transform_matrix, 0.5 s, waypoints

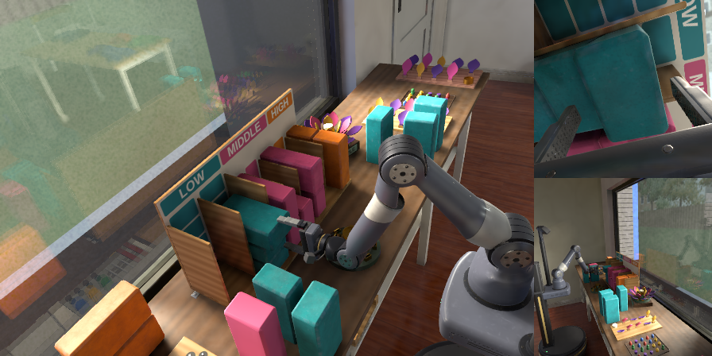R 636 151 204, 100 0 -7, 7 0 100, 100. Base. Camera 69 848 1094, 52 -61 -60, -82 -55 -16
matrix: 0.002 0.066 0.998 0.636 1.000 0.000 -0.002 0.151 0.000 0.998 -0.066 0.204; gripper: 0.100
base: 0.000 0.000 0.000

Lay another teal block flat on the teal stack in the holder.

matrix: 0.002 0.062 0.998 0.640 1.000 -0.001 -0.002 0.154 0.001 0.998 -0.062 0.239
